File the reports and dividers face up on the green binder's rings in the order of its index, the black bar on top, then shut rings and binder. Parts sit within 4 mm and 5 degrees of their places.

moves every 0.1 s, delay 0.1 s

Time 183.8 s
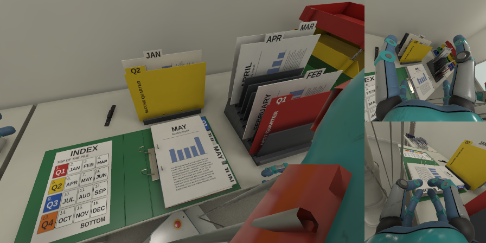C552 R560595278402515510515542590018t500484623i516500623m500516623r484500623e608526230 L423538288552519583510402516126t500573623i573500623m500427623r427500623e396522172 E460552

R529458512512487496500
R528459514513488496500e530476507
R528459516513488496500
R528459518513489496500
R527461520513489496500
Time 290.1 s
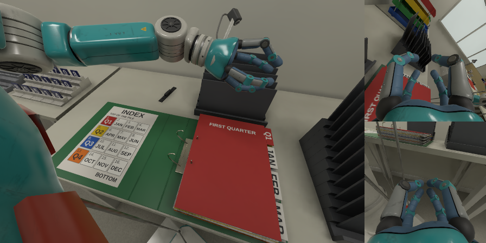C547 R548610189513513598578560482013t500487623i514500623m500513623r487500623e509538143 L549540313588519457517402491038t500526623i526500623m500474623r475500623e430526326 E544547

hold
hold
hold
hold
hold
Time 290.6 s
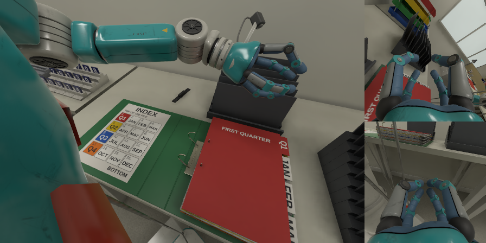C546 R547610187517513598577560479013t500487623i514500623m500513623r487500623e505538143 L552540311587519454517402491038t500526623i526500623m500474623r475500623e434526328 E546547

R502493500500499500500i499500500r501500500 L497500502502501501500
R506486500499497500500t500501500r501500500 L494501506504502502500
R510476501499494499500t500504498i494500497m500495498r505500498 L488502512506504504500
R514467502499492499500t500502500i498500500m500499500r502500500 L483503517509506507500
R518457502498490499500t500504498i495500498m500496498r505500498 L479504521511508508500
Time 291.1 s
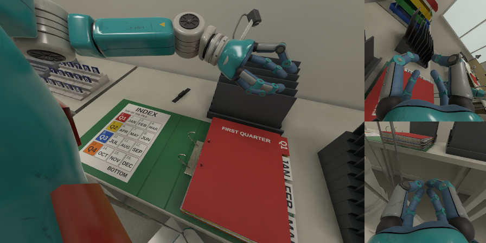C546 R551600188509515599579559484008t500489622i510500622m500511622r489500622e502534139 L547541316582529451522404481038t500526623i526500623m500474623r475500623e432521332 E546547

R520452502497488499500t500506497i492500496m500492496r508500496 L476505524513509509500
R520449502497487499500t500499501i501500501m500501501r499500501 L474506526514509510500
R520449503498487498500 L474506527514509510500
R520448505498486498500m500503502 L474506528513509510500
R519448506498486499500 L474506529513509509500
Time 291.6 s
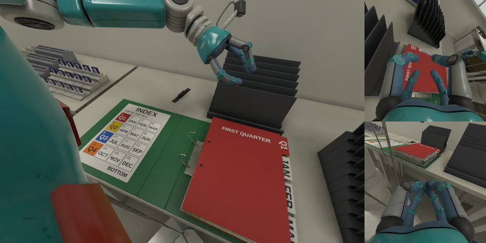C546 R561574189486520597583556500008t500489623i510500623m500511623r490500623e505528126 L533546330566555449533417454038t500526623i526500623m500474623r475500623e428508340 E546547

R518448507497485499500i501500500 L474507530514509509500
R517449510496485498500 L474508530514509510500
R515450515495485498500e540501484 L475510530514509510500
R514451519495485498500e548503489 L475512532514509510500
R513454525494484499500e558505494 L477513532513509510500
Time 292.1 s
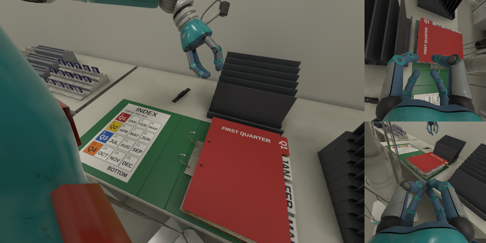C546 R569547196461530587582554519009t500489624i511500623m500511623r489500623e525527115 L518551347546577457535439429038t500526623i526500623m500474623r475500623e427499345 E546547

R511457531493484499500 L477514533514508511500
R508465538493484499500 L479517532514508510500
R506471544493485500500 L480519533514509510500
R504479548493486501500 L482520532514509510500
R502486551494487501500e563508548 L483520531514509510500
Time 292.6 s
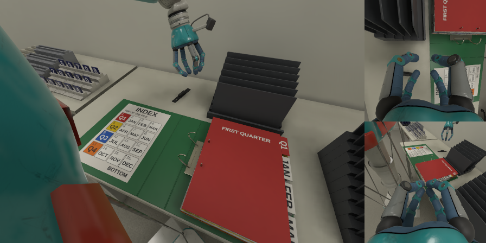C546 R572530216438541567575557534009t500489624i511500623m500511623r489500623e565530124 L506561366524593473531466411038t500526623i526500623m500474623r475500623e432495347 E546547

R500493552495487501500e552508556 L484521530514509510500
R498499552495488501500e542506559 L486522530514508510500
R498503549496490501500 L488522526513508509500
R498505545498491501500 L490521523512507508500
R497507539499493501500 L493520517509506506500
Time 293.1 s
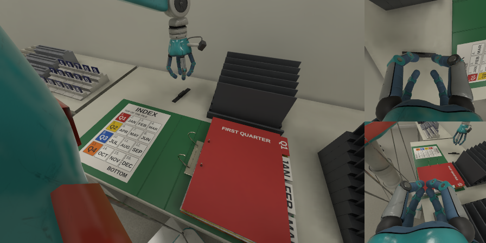C546 R572531243425545549565562544009t500489624i511500623m500511623r489500623e586533154 L499574382504600494520493402038t500526623i526500623m500474623r475500623e439497347 E546547

R497508534499494501500 L495519512506504504500
R497508529500495501500 L497516506504502502500
R498506524500495501500 L499511502502501501500
R498504517 L499506499
R498502510500498500500 L500502499
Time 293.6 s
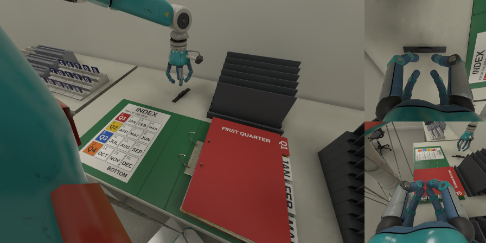C546 R571535257420544541560564549009t500489624i511500623m500511623r489500623e589533168 L497582385500600500516500401038t500526623i526500623m500474623r475500623e443500346 E546547

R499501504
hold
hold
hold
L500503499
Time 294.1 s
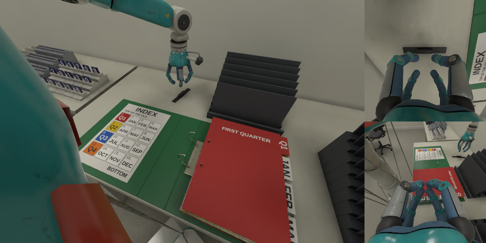C546 R571535259420544540559564549009t500489624i511500623m500511623r489500623e590532172 L497582385500600500516500401038t500526623i526500623m500474623r475500623e443500346 E546547

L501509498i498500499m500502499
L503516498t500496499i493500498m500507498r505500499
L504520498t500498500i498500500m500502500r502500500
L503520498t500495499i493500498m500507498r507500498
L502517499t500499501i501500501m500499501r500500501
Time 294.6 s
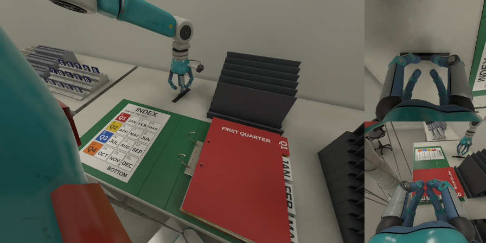C546 R571535259420544540559564549009t500489624i511500623m500511623r489500623e590532172 L499591385500600500516500401032t500523622i522500622m500478622r478500622e449505343 E546547

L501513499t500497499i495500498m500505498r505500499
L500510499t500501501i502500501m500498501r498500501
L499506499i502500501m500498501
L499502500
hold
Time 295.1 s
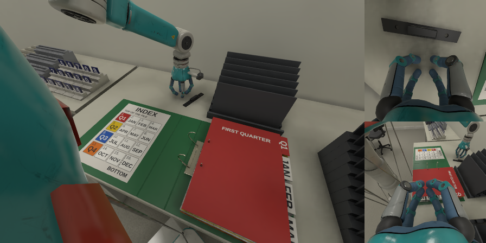C546 R571535259420544540559564549009t500489624i511500623m500511623r489500623e590532172 L499596384500600500516500401031t500522623i521500623m500479623r479500622e452508342 E546547

hold
hold
L500494499t500503500i504500500m500496500r496500501
L500490499
L499485500500499500500i503500500m500497500
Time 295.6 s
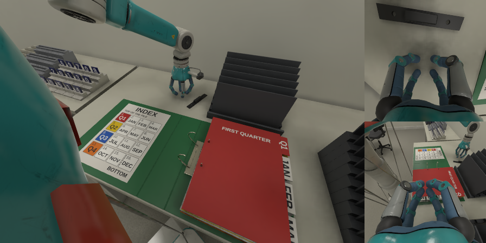C546 R571535259420544540559564549009t500489624i511500623m500511623r489500623e590532172 L499595384500600500516500401036t500525623i524500623m500475623r476500623e451507342 E546547

L500481500500498500500
L502480498500495500500
L503481497500491500500
L505487496499487500500
L506492496499485500500
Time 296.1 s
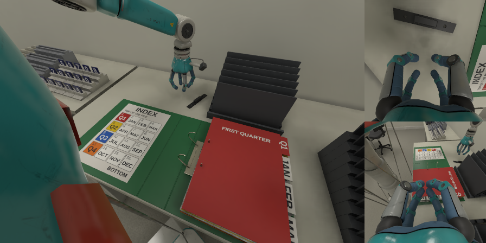C546 R571535259420544540559564549009t500489624i511500623m500511623r489500623e590532172 L501586384500600500529500404038t500526623i526500623m500474623r474500624e447503345 E546547

L507495495500483500500
L507496495500482500500
L507496495500483500500
L507496495500483500500
L507496495500482500500
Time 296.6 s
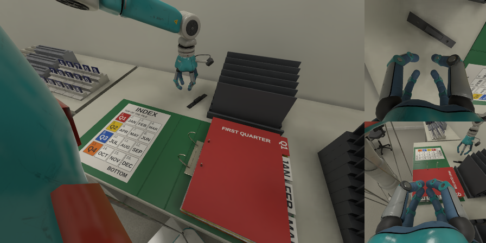C546 R571535259420544540559564549009t500489624i511500623m500511623r489500623e590532172 L504585381500600500555500417038t500526623i526500623m500474623r474500624e449503345 E546547

L507496495500482500500
L507496495500482500500
L507496495500482500500
L507497495500483500500
L507497495499483500500
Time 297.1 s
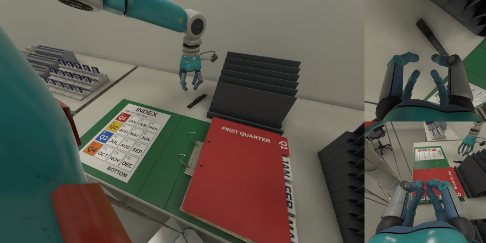C546 R571535259420544540559564549009t500489624i511500623m500511623r489500623e590532172 L509583379500600500582500443038t500526623i526500623m500474623r474500624e451503344 E546547

L507496495499482500500
L507496495500482500500
L507496495500482500500
L507496495500482500500
L507496495500483500500
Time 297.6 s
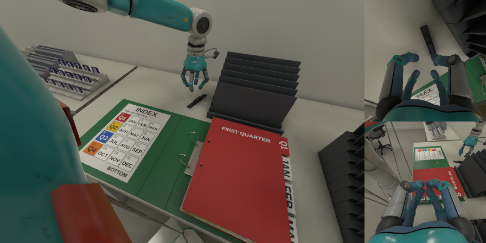C546 R571535259420544540559564549009t500489624i511500623m500511623r489500623e590532172 L513582376500600500596500473038t500526623i526500623m500474623r474500624e453504344 E546547

L507496494500483500500
L506497495500483500500
L505497496500485500500
L504498497500489500500
L503499498500493500500
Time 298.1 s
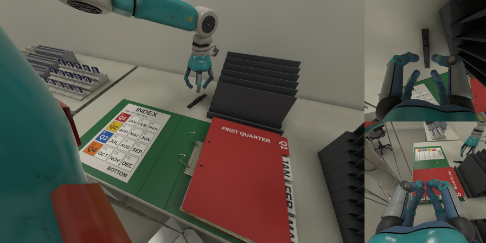C546 R571535259420544540559564549009t500489624i511500623m500511623r489500623e590532172 L516581374500600500600500501038t500526623i526500623m500474623r474500624e455504343 E546547

L501500498500496500500
hold
hold
hold
L500503500
L499507500t500499500i499500500m500501500r501500500
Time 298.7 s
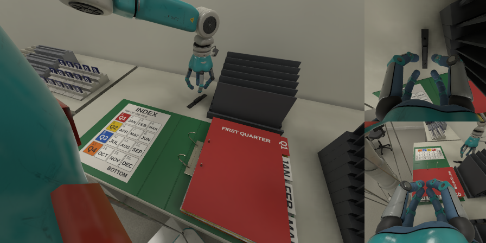C546 R571535259420544540559564549009t500489624i511500623m500511623r489500623e590532172 L517582374500600500600500504038t500526623i526500623m500474623r474500624e455505343 E546547

L499513499500499500500
L499518499r502500500
L499519499t500499500i499500500m500501500
L499517499
L500514499t500496498i494500498m500506498r506500497
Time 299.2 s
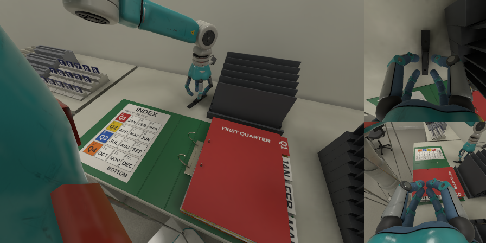C546 R571535259420544540559564549009t500489624i511500623m500511623r489500623e590532172 L516590374500600500600500505036t500524623i525500623m500475623r476500624e458508341 E546547

L500512499t500498500i498500500m500502500r502500500
L500509499t500496499i495500498m500505498r506500498
L499507500t500494498i491500497m500509497r509500497
L500503500t500501501i501500501m500499501r499500501
hold
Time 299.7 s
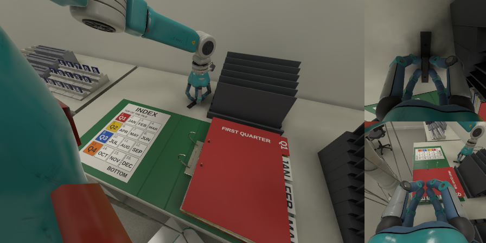C546 R571535259420544540559564549009t500489624i511500623m500511623r489500623e590532172 L516597374500600500600500505023t500519622i518500621m500482621r483500621e462511338 E546547

L500499500m500494502r493500502
Lm500495502r496500501
Lm500495502
Lm500495502
Lm500494502
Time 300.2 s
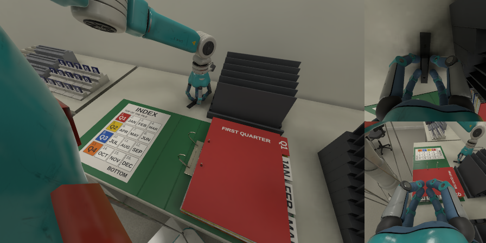C546 R571535259420544540559564549009t500489624i511500623m500511623r489500623e590532172 L517596374500600500600500505030t500523624i522500623m500480622r477500623e462511338 E546547

L499498499
L498497499
hold
Lm500501500
Lm500503500
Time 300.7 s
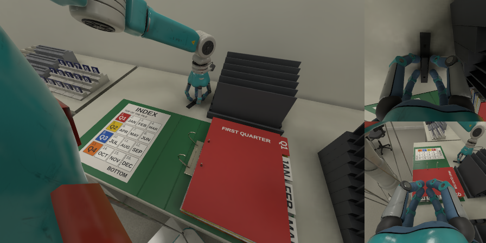C546 R571535259420544540559564549009t500489624i511500623m500511623r489500623e590532172 L516596374500600500600500505035t500523624i522500623m500474624r477500623e461511338 E546547

Lm500503499
L500498500t500495500i495500500m500506500r505500500
Lt500494500m500507500
Lt500494500i494500500m500506500r506500500
Lt500494500i494500500m500507500r506500500
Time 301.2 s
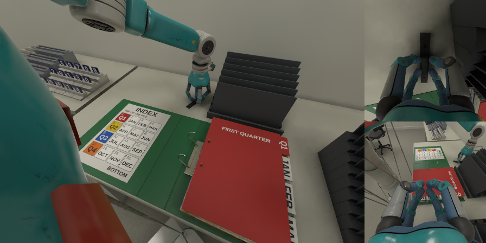C546 R571535259420544540559564549009t500489624i511500623m500511623r489500623e590532172 L516596374500600500600500505024t500518624i519500623m500481624r481500623e461511338 E546547

Lt500494500i494500500m500507500r506500500
Lt500499499i499500499m500507499r506500499
Lt500492496i489500495m500511495r510500495
Lt500480487i472500481m500528481r527500482
Lt500470477i461500466m500539464r538500466
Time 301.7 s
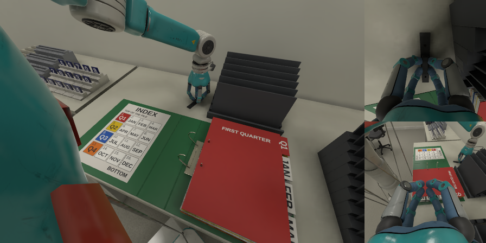C546 R571535259420544540559564549009t500489624i511500623m500511623r489500623e590532172 L516596374500600500600500505016t500515623i515500623m500485624r485500623e462511338 E546547

Lt500469475i460500462m500540460r540500462
Lt500470476
Lt500471477r539500463
Li461500463
hold
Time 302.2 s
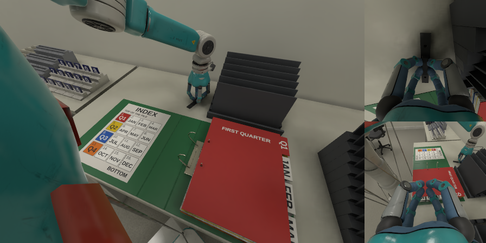C546 R571535259420544540559564549009t500489624i511500623m500511623r489500623e590532172 L516596374500600500600500505013t500513622i514500622m500486623r486500622e462511338 E546547

hold
L500495499
L500491499
L498486499e491498503
L496481496500499500500
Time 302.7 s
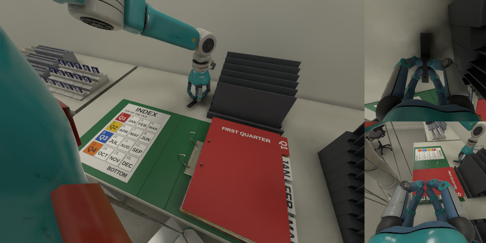C546 R571535259420544540559564549009t500489624i511500623m500511623r489500623e590532172 L516593373500600500600500505013t500513622i514500622m500486623r486500622e459510339 E546547

L490476491500498501500
L485474483500497502500
L479473475500495502500
L477474468500494502500
L478474461499493501500
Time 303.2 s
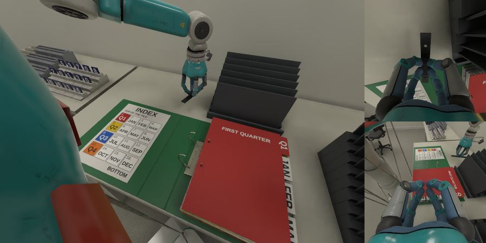C546 R571536259420544540559564549009t500489624i511500623m500511623r489500623e590532172 L509581365498600501599502512013t500513622i514500622m500486623r486500622e447506343 E546547

L484475457499492501500
L491475455500492501500
L498476453500492500500
L505479452499493500500
L511482452498494500500
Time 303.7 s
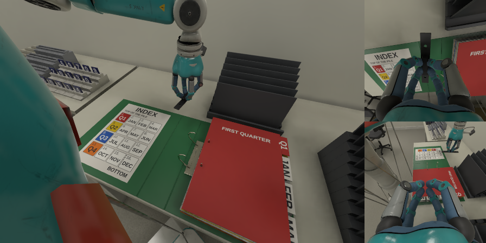C546 R571536259420544540559564549009t500489624i511500623m500511623r489500623e590532172 L504569342497600501597503526013t500513622i514500622m500486623r486500622e434503344 E546547

L515486452498494499500t500472478
L516490451498495499500
L515497451499496500500
L514505453500496500500
L512512459501496499500
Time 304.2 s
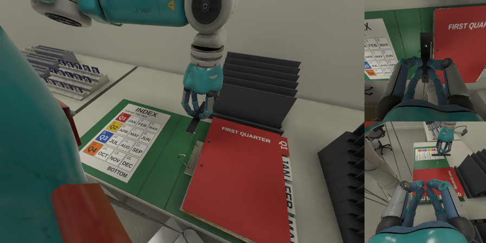C546 R571536259420544540559564549009t500489624i511500623m500511623r489500623e590532172 L512565315498600498594502535013t500513622i514500622m500486623r486500622e443509341 E546547

L510518466501496499500m500540459
L506521476501497499500
L503520486501498499500
L501516494
L500511499
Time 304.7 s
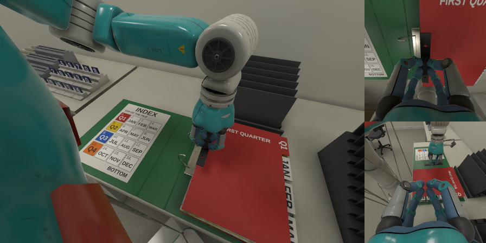C546 R571536259420544540559564549009t500489624i511500623m500511623r489500623e590532172 L516575302500600500592500540013t500513622i514500622m500486623r486500622e451520334 E546547

L500506500
hold
hold
L499499499
hold
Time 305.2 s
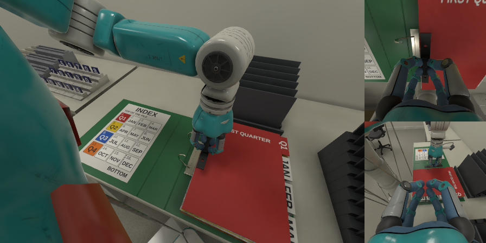C546 R571536259420544540559564549009t500489624i511500623m500511623r489500623e590532172 L516578302500600500592500540013t500513622i514500622m500486623r486500622e451521333 E546547

hold
hold
L500499500
L500501501500500501500t500472479r539500462
L500503501
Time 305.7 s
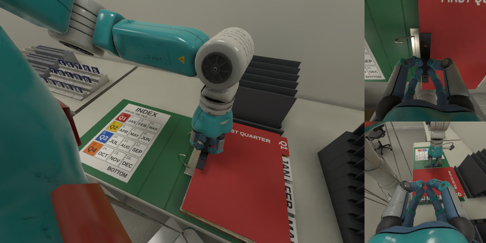C546 R571536259420544540559564549009t500489624i511500623m500511623r489500623e590532172 L516578302499600500592500540013t500513622i514500622m500486623r486500622e451521333 E546547

L501503501500500501500
L500504501500500501500
L500504501500500501500
L500504500
L500504500
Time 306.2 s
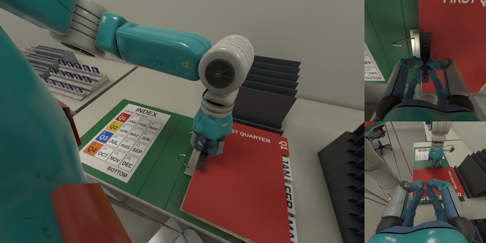C546 R571536259420544540559564549009t500489624i511500623m500511623r489500623e590532172 L516581303498600500592502540013t500513622i514500622m500486623r486500622e452522332 E546547

L499504500500500501500
L499504500
L500504499
L500505499
L500505500
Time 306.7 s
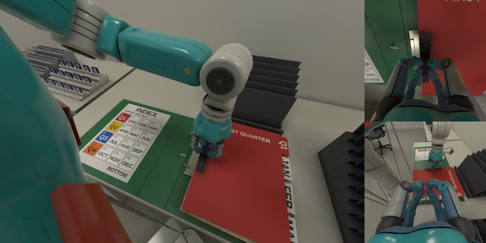C546 R571536259420544540559564549009t500489624i511500623m500511623r489500623e590532172 L516584303497600500592503540013t500513622i514500622m500486623r486500622e452522331 E546547

L500504500
L499502499
L499501499
hold
Lt500473480m500540458
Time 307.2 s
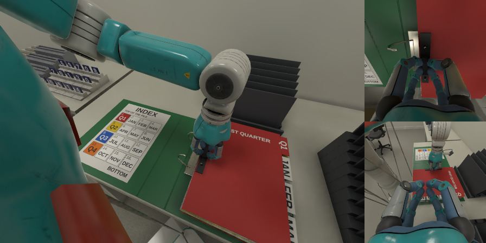C546 R571536259420544540559564549009t500489624i511500623m500511623r489500623e590532172 L516585303497600500592503540013t500513622i514500622m500486623r486500622e452523331 E546547

hold
hold
L499501498
L498501496500499500500
L496501492500497500500
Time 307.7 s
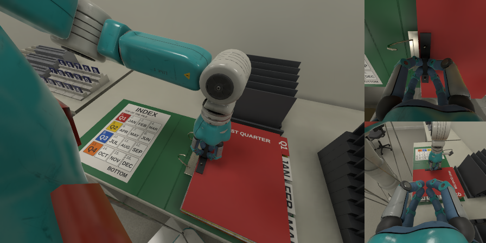C546 R571536259420544540559564549009t500489624i511500623m500511623r489500623e590532172 L516585302497600500592503540013t500513622i514500622m500487623r486500622e452523331 E546547

L495501489500496500500
L494501485499496500500
L493501485499495500500
L494501488499496500500
L496501491
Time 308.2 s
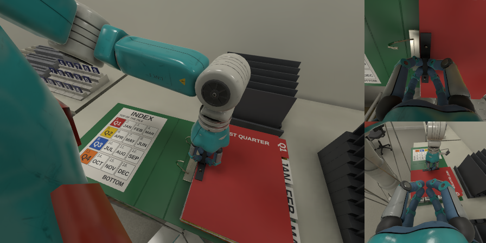C546 R571536259420544540559564549009t500489624i511500623m500511623r489500623e590532172 L515585298497600500589502546013t500513622i513500622m500487623r486500622e451525329 E546547

L497501494500498500500
hold
hold
L499499499500500500500
hold
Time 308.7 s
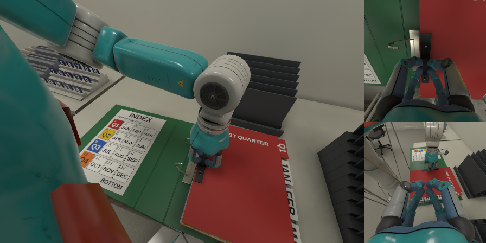C546 R571536259420544540559564549009t500489624i511500623m500511623r489500623e590532171 L514585297498600501588502547013t500513622i513500622m500487623r486500622e451526329 E546547

hold
hold
L500499500500500500500
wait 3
Lt500474482i462500466m500540460r538500464
Lt500487493i479500487m500524484r522500486
Lt500501500i500500501m500500501r500500501
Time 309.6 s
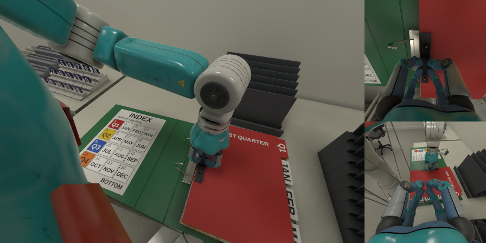C546 R571536259420544540559564549009t500489624i511500623m500511623r489500623e590532172 L514585297497600501588502547013t500513622i513500622m500487623r486500622e451525329 E546547

Lt500502500i502500500m500498500r498500500
Lt500502500i503500500m500497500r497500500
Lt500503499i503500499m500497499r497500499
hold
L499499499m500498500r497500500
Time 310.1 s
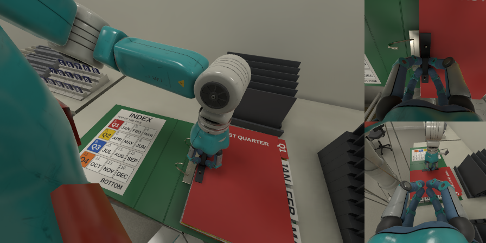C546 R571536259420544540559564549009t500489624i511500623m500511623r489500623e590532172 L514585297498600501588502547021t500517622i517500623m500483623r483500622e451525329 E546547

Lm500498500r499500500
hold
hold
L499496498
L497493497499499500500t500502501m500501500
L497487498499500499500t500501501i501500500m500499500r499500500
